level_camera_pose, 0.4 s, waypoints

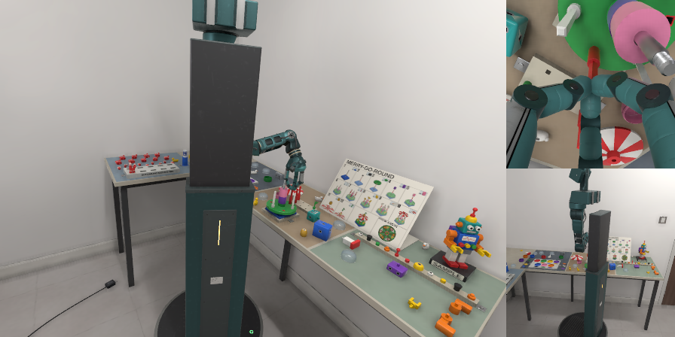R 239 456 1132, 1 100 0, -63 1 78, 0, tips 0 -6 152, 8 4 151, -7 4 152. Base. Camera 1391, 3 32 95, 100 -9 0
R560614533501600500437501578000t500500500i500500500m500500500 B500500500

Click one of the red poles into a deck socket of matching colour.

R559613533500600501437500578004t500497500i502501500m497501500
